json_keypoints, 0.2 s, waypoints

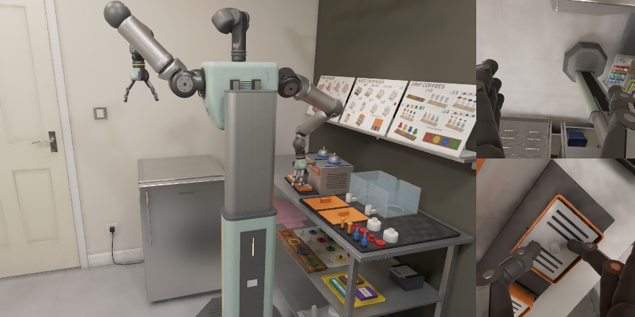R 325 -498 54, -17 -10 -98, -59 81 2, 31, tips 0 -27 144, 23 100 131, 0 22 146, -23 99 133. L 392 400 564, 0 0 -100, 0 -100 0, 126, tips 0 76 145, 23 -74 147, 0 -74 147, -23 -74 147. Base. Camera -1344 436 728, 92 -29 -27, -30 -95 1
{"right": {"points": [344.8, -486.3, 172.0, 339.8, -518.8, 53.9, 309.8, -477.9, 54.8], "thumb": [0.0, -27.0, 144.4], "index": [23.0, 100.1, 131.4], "middle": [0.0, 21.5, 146.5], "ring": [-23.0, 98.7, 132.6]}, "left": {"points": [391.9, 400.1, 684.0, 391.6, 326.9, 564.1, 391.6, 473.0, 564.0], "thumb": [0.0, 75.7, 144.9], "index": [23.0, -74.1, 146.5], "middle": [0.0, -74.1, 146.5], "ring": [-23.0, -74.1, 146.5]}, "base": [0.0, 0.0, 0.000]}

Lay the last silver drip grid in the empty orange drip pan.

{"right": {"points": [343.9, -486.2, 173.3, 340.3, -519.5, 55.3, 309.6, -478.5, 55.8], "thumb": [0.0, -26.9, 144.9], "index": [23.0, 102.1, 129.4], "middle": [0.0, 20.1, 145.9], "ring": [-23.0, 101.3, 130.1]}, "left": {"points": [392.0, 400.0, 684.1, 391.7, 326.7, 564.2, 391.7, 472.8, 564.0]}, "base": [0.1, 0.2, 0.001]}
